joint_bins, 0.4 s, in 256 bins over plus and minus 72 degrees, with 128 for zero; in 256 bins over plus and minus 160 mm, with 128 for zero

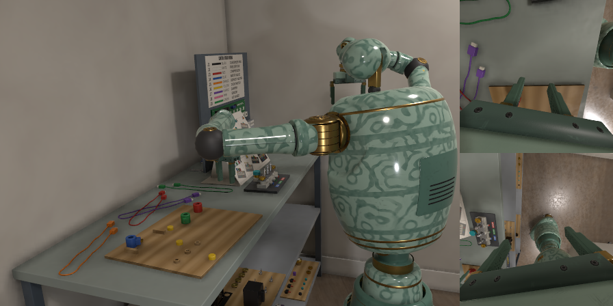R joints 139 50 -95 107 -108 135 -135, 408 -236 332, 0 0 -100, -57 -82 0, 110. L joints 99 68 -87 111 127 -112 7, 456 342 108, 1 -1 -100, -95 -30 -1, 46. Torso joints 285. Base. Camera -746 1047 537, 83 -50 -23, -53 -85 -6

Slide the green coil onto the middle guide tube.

128 128 128 128 128 128 128 255 122 150 132 123 124 132 109 108 128 128 128 128
